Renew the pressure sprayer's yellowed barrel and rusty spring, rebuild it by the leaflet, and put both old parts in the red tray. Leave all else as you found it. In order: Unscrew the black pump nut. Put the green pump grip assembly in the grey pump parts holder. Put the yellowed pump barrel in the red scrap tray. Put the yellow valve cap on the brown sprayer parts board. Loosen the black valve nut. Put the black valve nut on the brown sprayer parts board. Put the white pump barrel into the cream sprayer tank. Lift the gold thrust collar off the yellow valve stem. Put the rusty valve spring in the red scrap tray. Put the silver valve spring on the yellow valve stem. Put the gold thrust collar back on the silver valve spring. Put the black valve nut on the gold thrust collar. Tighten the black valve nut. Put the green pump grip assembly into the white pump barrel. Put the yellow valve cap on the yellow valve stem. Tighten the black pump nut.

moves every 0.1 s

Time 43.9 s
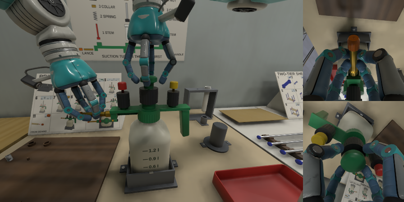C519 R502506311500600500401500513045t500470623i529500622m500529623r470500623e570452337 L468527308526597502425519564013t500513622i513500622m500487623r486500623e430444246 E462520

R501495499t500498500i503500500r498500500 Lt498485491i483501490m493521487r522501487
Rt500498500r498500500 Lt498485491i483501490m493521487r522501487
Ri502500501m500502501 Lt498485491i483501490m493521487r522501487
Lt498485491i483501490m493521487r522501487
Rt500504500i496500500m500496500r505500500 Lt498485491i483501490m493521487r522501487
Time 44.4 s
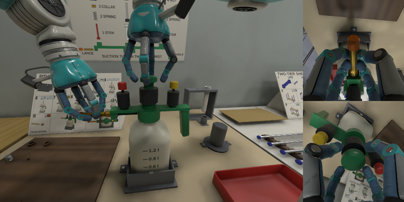C519 R502505312500600500401500513051t500468623i532500623m500532623r468500623e570451337 L468527308526597502425519564013t500513622i513500622m500487623r486500623e430444246 E462520

Ri495500500m500495500r505500500 Lt498485491i483501490m493521487r522501487
Rt500504500i495500500m500495500 Lt498485491i483501490m493521487r522501487
Rt500504500i496500500m500495500r505500500 Lt498485491i483501490m493521487r522501487
Rt500504500i495500500m500495500r505500500 Lt498485491i483501490m493521487r522501487
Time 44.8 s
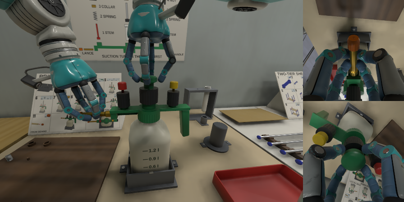C519 R502505312500600500401500513039t500474623i526500623m500526623r474500623e570451337 L468527308526597502425519564013t500513622i513500622m500487623r486500623e430444246 E462520

Rt500504500i495500500m500495500r505500500 Lt498485491i483501490m493521487r522501487
Rt500504500i495500500m500499500r499500500 Lt498485492i483501490m493521487r522501487
Rt500503499i495500498m500494498r506500498 Lt498485492i483501490m493521487r522501487
Rt500509496i487500494m500485494r515500494 Lt498485491i483501490m493521487r522501487
Rt500511495i484500493m500482492r519500492 Lt498485491i483501490m493521487r522501487
R501494499r517500493 Lt498485491i483501490m493521487r522501487
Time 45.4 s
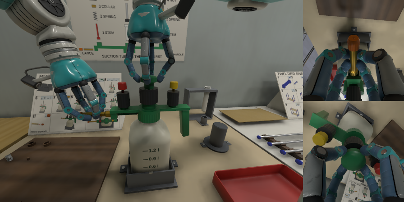C519 R502505312500600500401500513034t500477623i523500623m500524623r476500623e570451337 L468527308526597502425519564012t500513622i513500622m500487623r486500623e430444246 E462520

R500485499 Lt498485491i483501490m493521487r522501487
R500474499 Lt498485491i483501490m493521487r522501487
R501464499 Lt498485491i483501490m493521487r522501487
R501458499e501480493 Lt498485491i483501490m493521487r522501487
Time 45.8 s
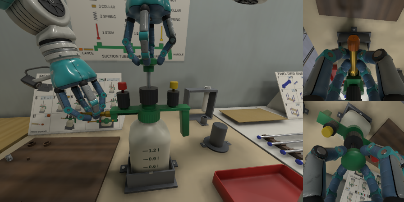C519 R502493312500600500401500513034t500477623i523500623m500524623r476500623e570447335 L468527308526597502425519564012t500513622i513500622m500487623r486500623e430444246 E462520

R500457499 Lt498485491i483501490m493521487r522501487
R500461499 Lt498485491i483501490m493521487r522501487
R501467499 Lt498485491i483501490m493521487r522501487
R501476499 Lt498485491i483501490m493521487r522501487
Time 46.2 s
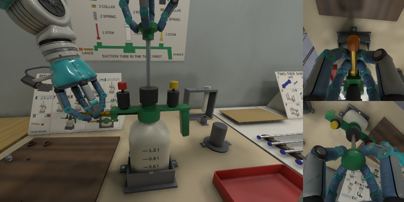C519 R502478312500600500401500513034t500477623i523500623m500524623r476500623e570440333 L468527308526597502425519564012t500513622i513500622m500487623r486500623e430444246 E462520

R501483499 Lt498485491i483501490m493521487r522501487
R500488499 Lt498485491i483501490m493521487r522501487
R500492499 Lt498485491i483501490m493521487r522501487
R501494499 Lt498485491i483501490m493521487r522501487
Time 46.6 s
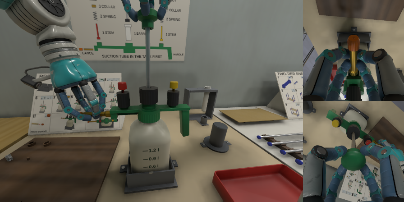C519 R502474312500600500401500513034t500477623i523500623m500524623r476500623e569439332 L468527308526597502425519564012t500513622i513500622m500487623r486500623e430444246 E462520

R501494499 Lt498485491i483501490m493521487r522501487
R501495499 Lt498485491i483501490m493521487r522501487
R501496499 Lt498485491i483501490m493521487r522501487
R501496499 Lt498485491i483501490m493521487r522501487
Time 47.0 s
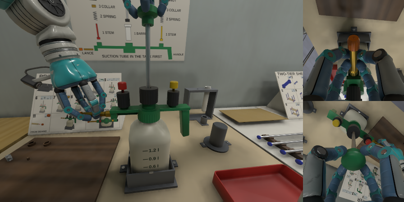C519 R502473312500600500401500513034t500477623i523500623m500524623r476500623e569438332 L468527308526597502425519564012t500513622i513500622m500487623r486500623e430444246 E462520

R501496499 Lt498485491i483501490m493521487r522501487
R501496498 Lt498485491i483501490m493521487r522501487
R501496498501500500500 Lt498485491i483501490m493521487r522501487
R501496499 Lt498485491i483501490m493521487r522501487
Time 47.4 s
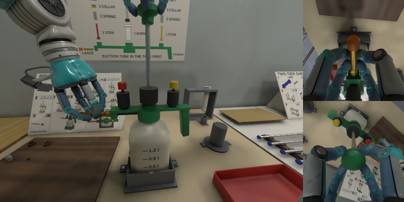C519 R502472312500600500401500513034t500476623i523500623m500524623r476500623e569438332 L468527308526597502425519564012t500513622i513500622m500487623r486500623e430444246 E462520

Rt500511495i483500492m499482492r519500492 Lt498485491i483501490m493521487r522501487
Rt500513494i481500491m499479490r521500490 Lt498485491i483501490m493521487r522501487
Rt500515493i479500489m499477489r523500489 Lt498485491i483501490m493521487r522501487
Rt500510496i485500494m499484493r516500493 Lt498485491i483501490m493521487r522501487
Rm499484493 Lt498485491i483501490m493521487r522501487
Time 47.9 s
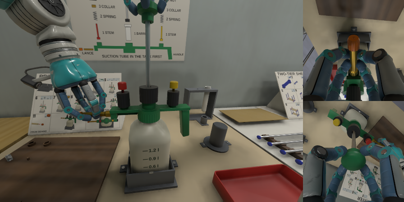C519 R502472312500600500401500513034t500477623i523500622m500524623r476500623e569438332 L468527308526597502425519564012t500513622i513500622m500487623r486500623e430444246 E462520

Rm499484493 Lt498485491i483501490m493521487r522501487
Rm499484493 Lt498485491i483501490m493521487r522501487
Lt499489494i487501493m498516491r517501491
R501495498 Lt500496498i495500498m498506497r506500497
R501490498 Lt500501500i501500500m500499500r499500500
R501480499e499491496 Lt500502500i502500500m500498500r498500500
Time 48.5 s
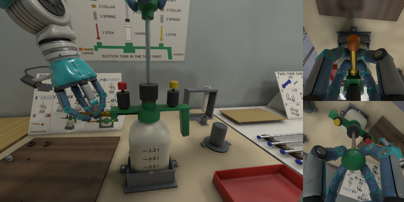C519 R502470312500600500401500513034t500477623i523500623m500524623r476500623e569437331 L468527308526597502425519564015t500514623i514500623m500485623r485500623e430444246 E462520

R502472500500502500500e499488494 Lt500503500i503500500m500497500r497500500
R508469504500506500500e505488493 Lt500503499i503500499m500497499r496500499
R516471510500511500500t500511495i483501492m499482492r518501492 Lt500508499i508500499m500492499r492500499
R529480519500515500500t500513494i481501491m499480491r521501491 Lt500507500m500493500r494500500
